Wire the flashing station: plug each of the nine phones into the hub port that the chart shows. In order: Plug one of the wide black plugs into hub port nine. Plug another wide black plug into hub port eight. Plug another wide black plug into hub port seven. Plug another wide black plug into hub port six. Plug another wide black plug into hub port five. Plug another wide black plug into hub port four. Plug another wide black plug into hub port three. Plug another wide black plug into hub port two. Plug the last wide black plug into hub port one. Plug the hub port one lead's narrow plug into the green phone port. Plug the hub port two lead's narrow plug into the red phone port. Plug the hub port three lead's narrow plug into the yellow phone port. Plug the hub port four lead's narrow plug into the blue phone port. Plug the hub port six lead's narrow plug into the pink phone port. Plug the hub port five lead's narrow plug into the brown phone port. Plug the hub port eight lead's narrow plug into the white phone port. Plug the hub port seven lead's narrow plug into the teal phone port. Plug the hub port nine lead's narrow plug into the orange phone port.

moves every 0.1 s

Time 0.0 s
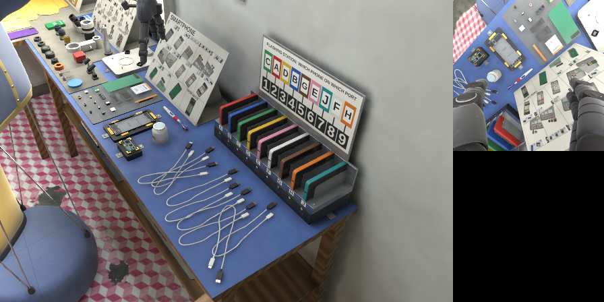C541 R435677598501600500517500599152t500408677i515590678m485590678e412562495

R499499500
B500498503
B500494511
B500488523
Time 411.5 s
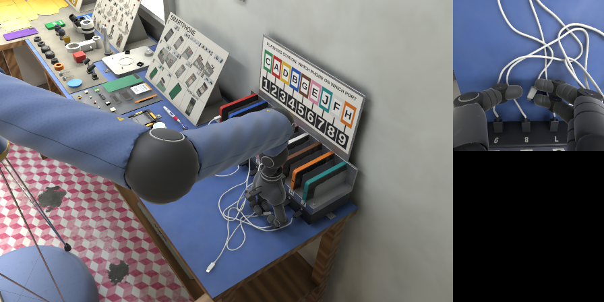C541 R531745463502600505446497584020t500478658i515520660m485521660e471613380

R499496500t500502500i500499500m500498500
R498495501499501500500t500503499
R495496504499507500500t500505499i500497499m500497499
R492497507500513499500t500506498i500496498m500497498
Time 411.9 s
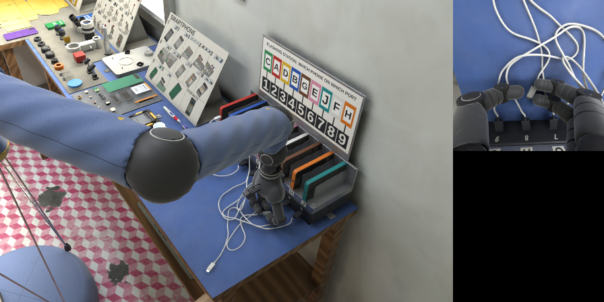C541 R531744464502600504452498588014t500482658i515518659m485518660e471613380

R493498505500511499500i500497499
Rt500502499
Rt500500501m500500501
Rt500499501i500500501
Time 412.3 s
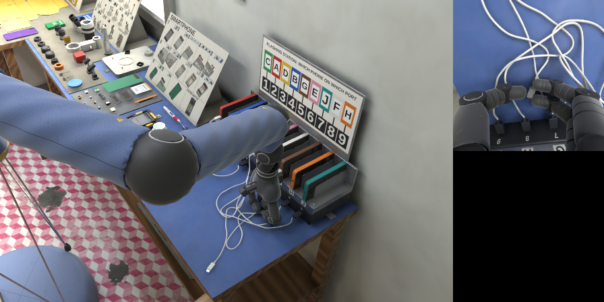C541 R529744464503600504458498591009t500485657i515516659m485517659e471613379

hold
Rt500495501i500503501m500502501
hold
Ri500502501m500502501
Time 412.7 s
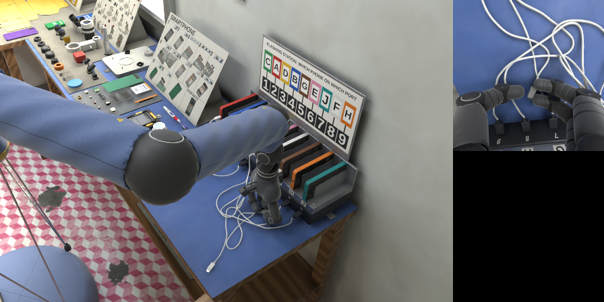C541 R529744464503600504458498591015t500481658i515518660m485518660e471613379

Rt500499501
hold
R497499504499501500500
R495499507498503500500
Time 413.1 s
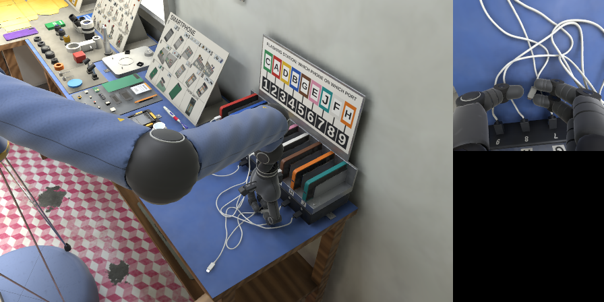C541 R529745465503600503459498591016t500480659i515519660m485519660e471613380

hold
hold
R498498501
hold
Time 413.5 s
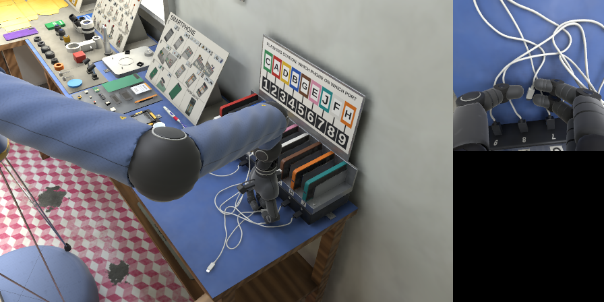C541 R528745466503600502460499592016t500480659i515519660m485519660e472613381

R499498500
hold
hold
R499499502496497502500t500502500i500498500m500498500
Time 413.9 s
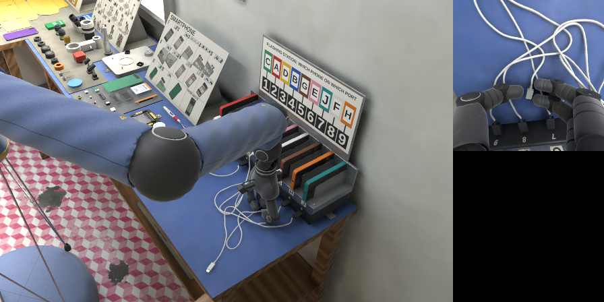C541 R528745466503600502460500592016t500480659i515519660m485519660e472613381

R498499504493494504500t500502499i500498499m500498499
R499500505493495504500t500502500i500498500m500498500
R498501502495498503500t500503499i500498499m500498499
R498501500t500499500i500500501m500501500
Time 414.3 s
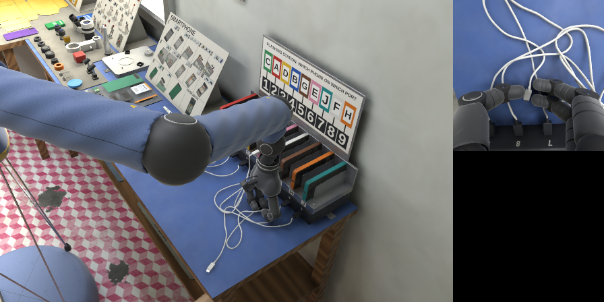C541 R528745467498600494455505589010t500483658i515516660m485516659e476613390

R498500500t500499500m500500501
hold
R499499500
Ri500500499
hold
Rt500504500i500495499m500496500
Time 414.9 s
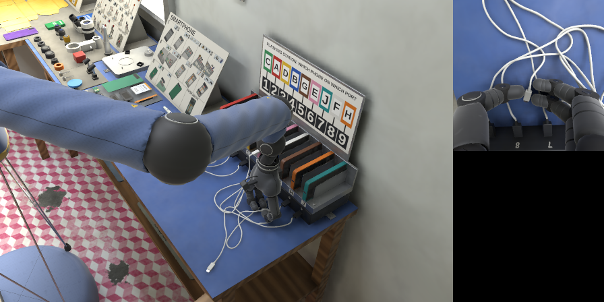C541 R528746467498600494455505589012t500482658i515517660m485516660e476613391

Rt500505500i500495500m500495500
Rm500495500
Rt500499500i500495500m500500499
Ri500495500
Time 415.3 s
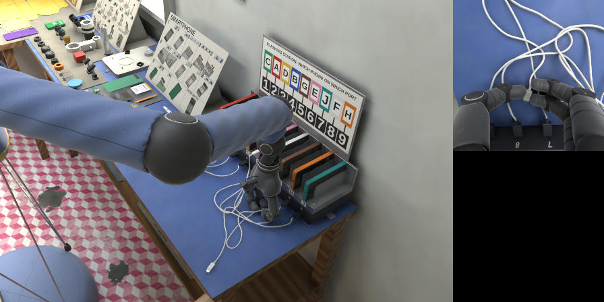C541 R528746467498600494455505589006t500484659i515513660m485513661e476613391

R499499500i500494500
Ri500494499
Ri500494499
Ri500494499m500501501
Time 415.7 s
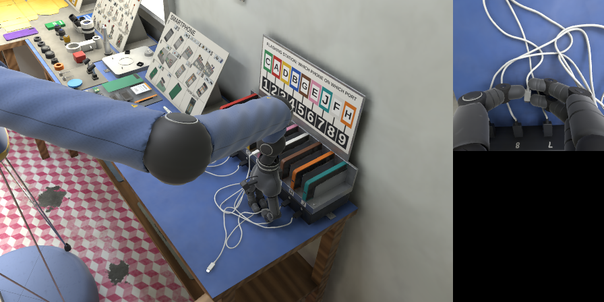C541 R528746467498600493455505589006t500482659i515508661m485514659e476613391

Rt500504498i500497498m500498500
Rt500508496i500496496m500495498
Rt500510495i500494495m500493497
hold
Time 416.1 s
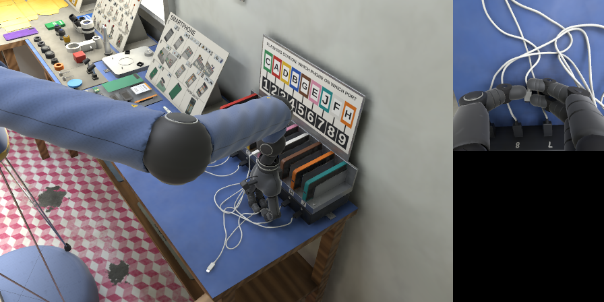C541 R528746467498600494455505589002t500485658i515506660m485513660e476613391

hold
hold
hold
R499498500
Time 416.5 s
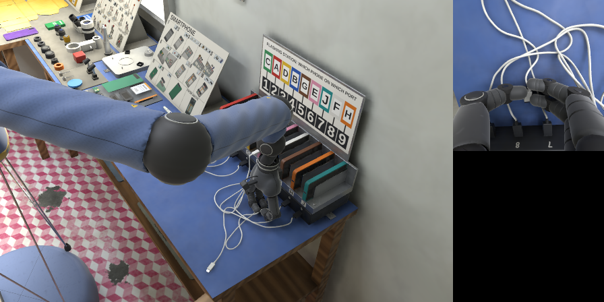C541 R528746467498600494455505589001t500487657i515506660m485513660e476613391

R499497500t500505498i500494497
Rt500503500i500496498m500497499
hold
Ri500495497m500496498
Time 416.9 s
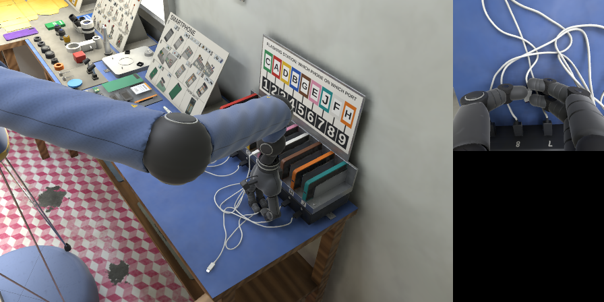C541 R528745467498600493455505589000t500487657i515507661m485512659e476613391

Rt500504498i500494496
Rt500505498m500495498
Ri500493496
R500498498500501500500
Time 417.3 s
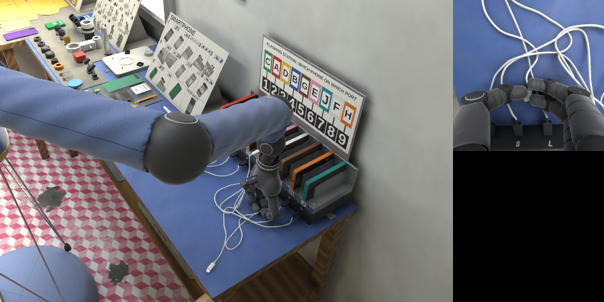C541 R528745467498600493455505589000t500487657i515507661m485512660e476613391

R502499495502502499500t500504499i500494497
R503500493503503498500m500496498
R502500492503502498500t500503499
R501501494503501499500t500501500i500496497m500497499
